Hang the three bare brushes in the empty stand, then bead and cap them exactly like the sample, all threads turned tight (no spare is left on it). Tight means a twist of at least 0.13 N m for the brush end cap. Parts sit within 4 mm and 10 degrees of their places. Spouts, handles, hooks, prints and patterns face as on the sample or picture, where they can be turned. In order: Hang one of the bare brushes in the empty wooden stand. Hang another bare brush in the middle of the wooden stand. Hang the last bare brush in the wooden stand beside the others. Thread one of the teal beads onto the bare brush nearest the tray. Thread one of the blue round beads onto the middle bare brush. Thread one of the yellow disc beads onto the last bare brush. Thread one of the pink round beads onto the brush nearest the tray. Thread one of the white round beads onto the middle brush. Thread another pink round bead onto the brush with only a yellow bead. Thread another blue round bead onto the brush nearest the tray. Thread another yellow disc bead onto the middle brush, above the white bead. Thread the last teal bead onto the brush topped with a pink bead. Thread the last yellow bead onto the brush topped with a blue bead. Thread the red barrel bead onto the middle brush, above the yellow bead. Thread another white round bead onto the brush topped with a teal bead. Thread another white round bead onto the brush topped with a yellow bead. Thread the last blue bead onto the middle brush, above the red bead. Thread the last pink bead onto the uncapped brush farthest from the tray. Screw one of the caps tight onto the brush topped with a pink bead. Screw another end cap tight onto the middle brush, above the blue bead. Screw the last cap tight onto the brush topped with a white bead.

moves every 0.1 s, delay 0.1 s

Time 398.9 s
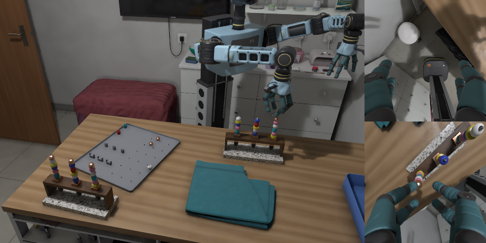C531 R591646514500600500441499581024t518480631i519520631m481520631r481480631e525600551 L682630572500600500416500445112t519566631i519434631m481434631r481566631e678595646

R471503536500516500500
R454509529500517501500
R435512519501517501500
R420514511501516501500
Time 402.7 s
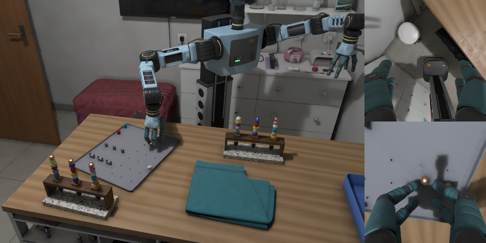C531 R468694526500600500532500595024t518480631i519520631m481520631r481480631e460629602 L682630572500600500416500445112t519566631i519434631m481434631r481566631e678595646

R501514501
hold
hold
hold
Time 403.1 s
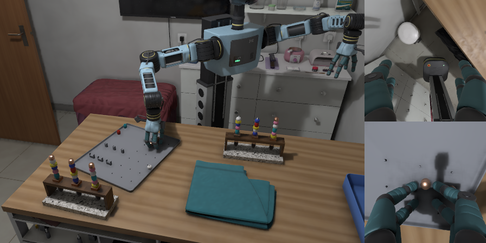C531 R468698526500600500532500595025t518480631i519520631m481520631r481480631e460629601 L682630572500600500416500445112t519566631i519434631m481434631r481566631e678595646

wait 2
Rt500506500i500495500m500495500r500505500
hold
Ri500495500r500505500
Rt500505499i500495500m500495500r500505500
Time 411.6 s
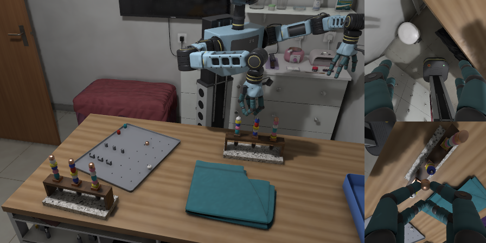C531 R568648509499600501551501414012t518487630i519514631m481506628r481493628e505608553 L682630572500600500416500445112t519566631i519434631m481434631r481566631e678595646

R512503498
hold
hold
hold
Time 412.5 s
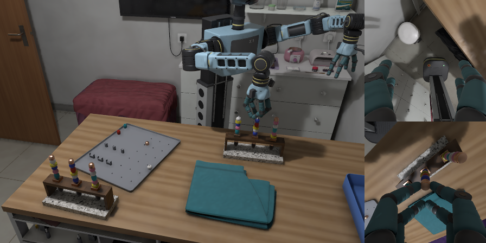C531 R572651508500600500567500426012t518487630i519514631m481506628r481493628e510608551 L682630572500600500416500445112t519566631i519434631m481434631r481566631e678595646

R499507501
R500506501500501500500
R499504502500507500500
R499502503500515500500
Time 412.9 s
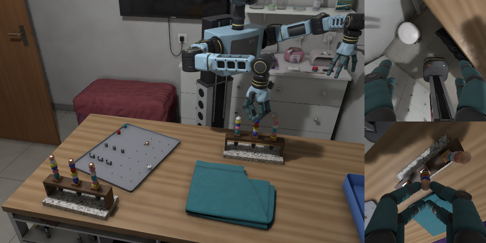C531 R572653508500600501566501425012t518487630i519514631m481506628r481493628e510609551 L682630572500600500416500445112t519566631i519434631m481434631r481566631e678595646

R498501505500527500500
R497500507500539500500
R497500509499553500500
R497500511499565500500
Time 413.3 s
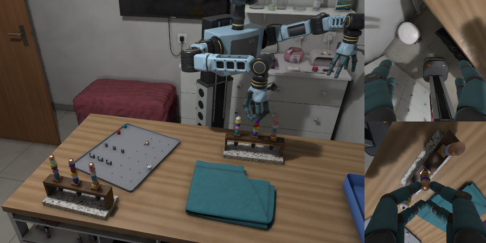C531 R572653509500600501542501409012t518487630i519514631m481506628r481493628e509609552 L682630572500600500416500445112t519566631i519434631m481434631r481566631e678595646

R499500513500572500500
R502500513500576500500e498497501
R504500512500578500500e499497501
R506500511500578500500e502495500
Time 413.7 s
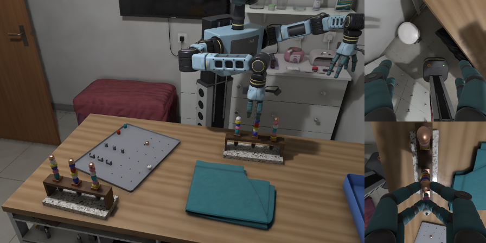C531 R572653513500600500468500405012t518487630i519514631m481506628r481493628e507609552 L682630572500600500416500445112t519566631i519434631m481434631r481566631e678595646

R508500510500578500500e505496499
R509500508500578500500e506496499
R511500506500578500500e510495498
R512500504500578500500
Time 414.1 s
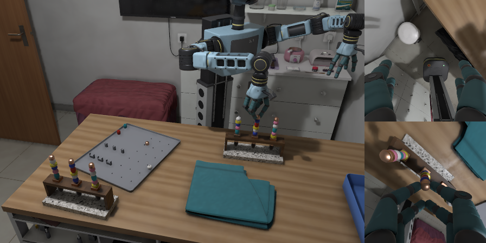C531 R574653515500600500408500461012t518487630i519514631m481506628r481493628e507607552 L682630572500600500416500445112t519566631i519434631m481434631r481566631e678595646

R512500501500578500500
R511500498500579500500
R510500496500579500500
R509500494500578500500
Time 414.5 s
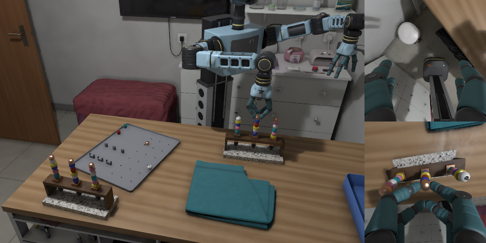C531 R578653515500600500409500542012t518487630i519514631m481506628r481493628e510606552 L682630572500600500416500445112t519566631i519434631m481434631r481566631e678595646

R507500492500578500500
R505500491500578500500e512495499
R503500490500578500500e512494499
R501500489499578500500
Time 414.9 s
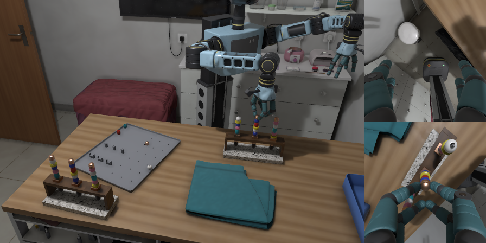C531 R580653512500600500481500598012t518487630i519514631m481506628r481493628e515605551 L682630572500600500416500445112t519566631i519434631m481434631r481566631e678595646

R498500489499578500500
R495500490499578500500
R493500492500578500500
R491500493500578500500
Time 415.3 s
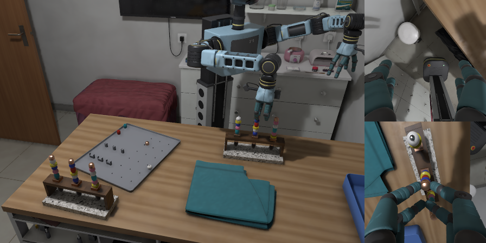C531 R579653508500600500561500580012t518487630i519514631m481506628r481493628e516604551 L682630572500600500416500445112t519566631i519434631m481434631r481566631e678595646

R490500495500578500500
R489500497499577500500e497496501
R489500499499568500500e496496501
R491500500500556500500e496496502
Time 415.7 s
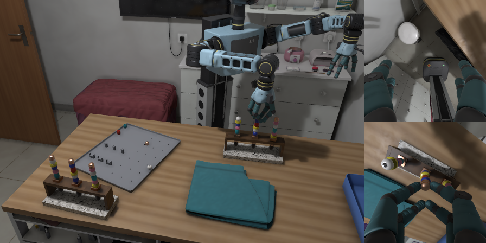C531 R576653507500600500599500510012t518487630i519514631m481506628r481493628e514603552 L682630572500600500416500445112t519566631i519434631m481434631r481566631e678595646

R494500501500536500500
R497500501500520500500
hold
hold
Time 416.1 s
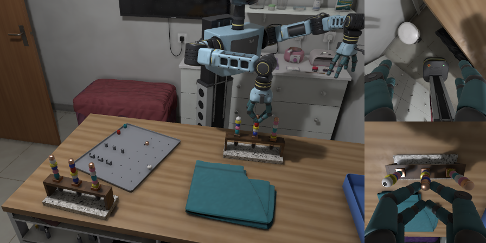C531 R575653507500600500598500479012t518487630i519514631m481506628r481493628e513603552 L682630572500600500416500445112t519566631i519434631m481434631r481566631e678595646

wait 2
Rt500506498i500490497m500497499r500503499
R500500501500499500500t500502500i500497499m500499500r500501500
R500500501500498500500t500499500i500501500m500501500r500499500
R501500501500495500500t500497500i500503500m500503500r500497500
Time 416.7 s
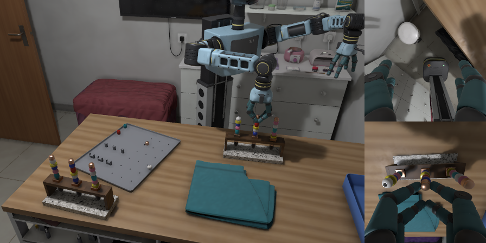C531 R575653507500600500598500478012t518486631i519515631m481507628r481493628e513603552 L682630572500600500416500445112t519566631i519434631m481434631r481566631e678595646

R503500501500482500500t500497500i500503500m500503500r500497500
R505500501500467500500
R508499502500449500500
R510500504500435500500t500499500m500506501r500495501
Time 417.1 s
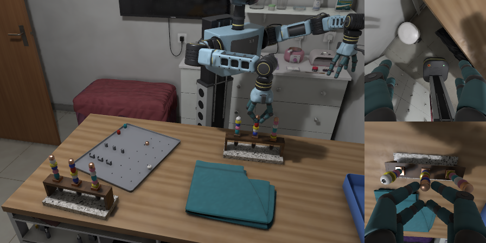C531 R576654506500600501600500493019t518483631i519518631m481510628r481490628e514603552 L682630572500600500416500445112t519566631i519434631m481434631r481566631e678595646

R510500506500427500500m500507502r500493502
R510500508500423500500t500499500m500507502r500493502
R508500510500421499500r500495502
R507500512500421499500m500503501e502501499
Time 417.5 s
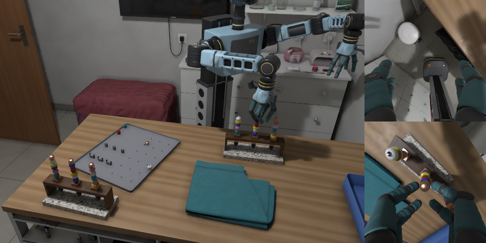C531 R579654508499600500572500569020t518482631i519518631m481516630r481484630e516605551 L682630572500600500416500445112t519566631i519434631m481434631r481566631e678595646

R504500513500421499500r500498501
R502499514500421500500
R499499514500420500500
R496499513500420500500
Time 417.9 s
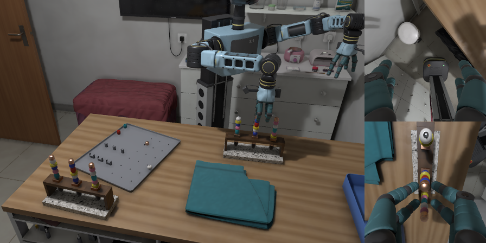C531 R581654511500600500495500600020t518482631i519518631m481518631r481482631e515605551 L682630572500600500416500445112t519566631i519434631m481434631r481566631e678595646

R493500512500421500500
R492500511500421500500e489504502
R490500509500421500500e490502502
R489499507500420500500
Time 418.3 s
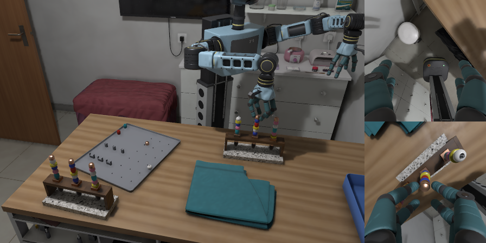C531 R579654514500600500428500570020t518482631i519518631m481518631r481482631e512606551 L682630572500600500416500445112t519566631i519434631m481434631r481566631e678595646

R487499504501420500500
R487499502501420500500
R487499498501421500500
R488499496500421500500
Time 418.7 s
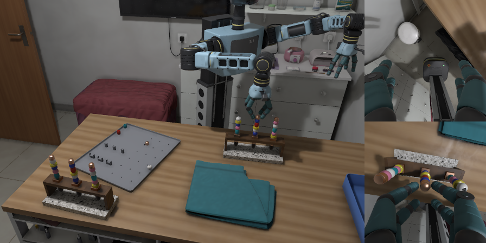C531 R575654516500600500400500491020t518482631i519518631m481518631r481482631e508607552 L682630572500600500416500445112t519566631i519434631m481434631r481566631e678595646

R490499494500421500500e498502500
R491500492500420500500e499502500
R494500491500420500500e503500499
R496500490500420500500
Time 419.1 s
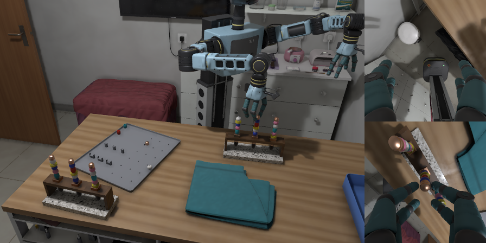C531 R572654513500600500450500414020t518482631i519518631m481518631r481482631e506609552 L682630572500600500416500445112t519566631i519434631m481434631r481566631e678595646

R499499489500421500500
R501499489500423500500
R503499491500431500500
R504499493500443500500
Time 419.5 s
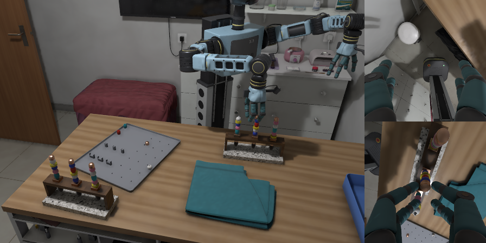C531 R571654510500600500522500402020t518482631i519518631m481518631r481482631e508609552 L682630572500600500416500445112t519566631i519434631m481434631r481566631e678595646

R503499496500463500500
R502499499500480500500
hold
hold
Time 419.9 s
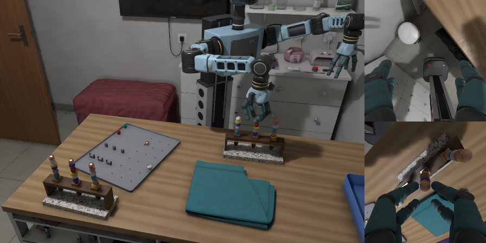C531 R572654508500600500565501424020t518482631i519518631m481518631r481482631e510610551 L682630572500600500416500445112t519566631i519434631m481434631r481566631e678595646

hold
hold
Rt500504500i500495500m500496500r500505500
hold
R499499501500501500500t500504500m500496500r500505500
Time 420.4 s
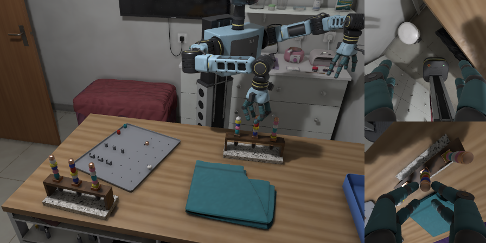C531 R572654508500600500567501426017t518484631i519516631m481517631r481484631e510610551 L682630572500600500416500445112t519566631i519434631m481434631r481566631e678595646

R499499502500505500500t500502499i500496498m500497499r500504498
R498499503500518500500t500505498i500490496m500492497r500509496
R497500506500533500500t500509496i500485493m500487494r500513494e496496502
R496499509500551500500i500485494m500488495r500512495
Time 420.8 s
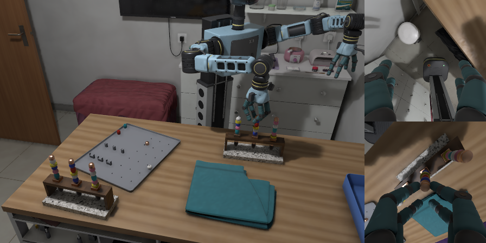C531 R572654508500600500560501420013t518485631i519514631m481511629r481491629e509610551 L682630572500600500416500445112t519566631i519434631m481434631r481566631e678595646

R496499512499565500500t500510496i500485493m500491496
R498499513499574500500i500485494r500507497
R500499513500578500500m500493497
R503499513500579500500
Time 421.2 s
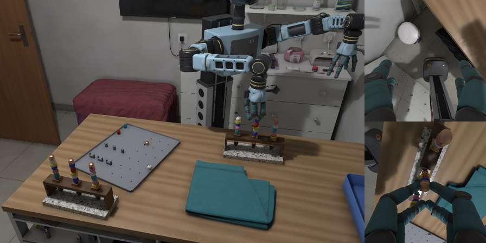C531 R571654511500600500496500400011t518486630i519513630m481507628r481495628e507609552 L682630572500600500416500445112t519566631i519434631m481434631r481566631e678595646

R505499512500579500500
R508499511500579500500e503496500
R510499510500580500500e506495499
R511499507500580500500e508494499
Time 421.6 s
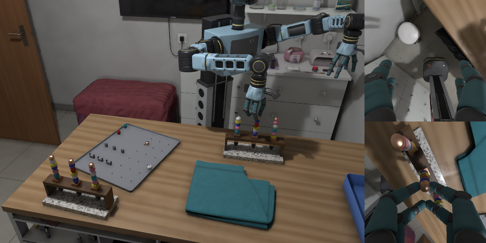C531 R573654514500600500423500437011t518486630i519514630m481507628r481495628e507608552 L682630572500600500416500445112t519566631i519434631m481434631r481566631e678595646

R512499505500580500500e510495498
R512499502499579500500e511495498
R512499499499579500500
R511499496500580500500
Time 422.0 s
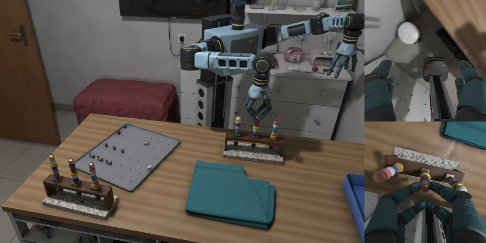C531 R577654515500600500401500517011t518486630i519514630m481507628r481495628e510606552 L682630572500600500416500445112t519566631i519434631m481434631r481566631e678595646

R510499494500580500500
R508499493500580500500
R506499491500579500500
R504499490499579500500e512495499
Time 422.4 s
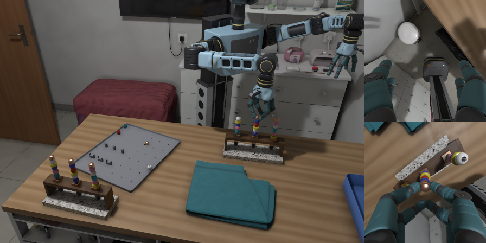C531 R580654513500600500449500586011t518486630i519514630m481507628r481495628e513606551 L682630572500600500416500445112t519566631i519434631m481434631r481566631e678595646

R501499489499580500500e511494499
R499499489499580501500e510494500
R496499490500580500500
R493499491500579500500
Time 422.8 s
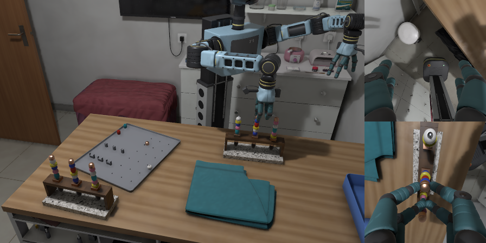C531 R580654509500600500531500595011t518486630i519514630m481507628r481495628e516604551 L682630572500600500416500445112t519566631i519434631m481434631r481566631e678595646

R491499493500579500500
R489499494500579500500
R488499497500578500500
R489499499500569501500
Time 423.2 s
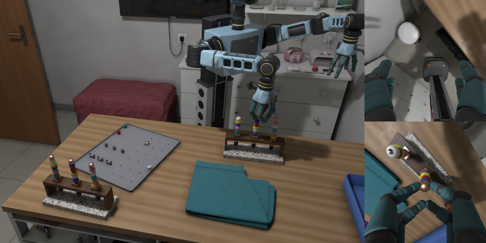C531 R578654507500600500592500539011t518486630i519514630m481507628r481495628e515604551 L682630572500600500416500445112t519566631i519434631m481434631r481566631e678595646

R491499500500557501500e497496502
R494499501500537501500
R497499501499520500500
hold
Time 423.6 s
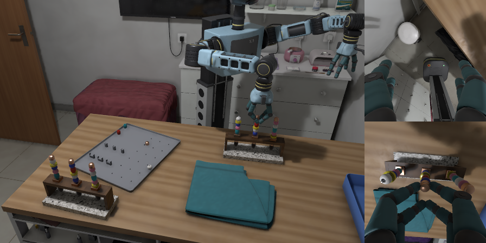C531 R575654506500600500599501485011t518486630i519514630m481507628r481495628e513603552 L682630572500600500416500445112t519566631i519434631m481434631r481566631e678595646

R499499502
R499499502500501500500
hold
hold
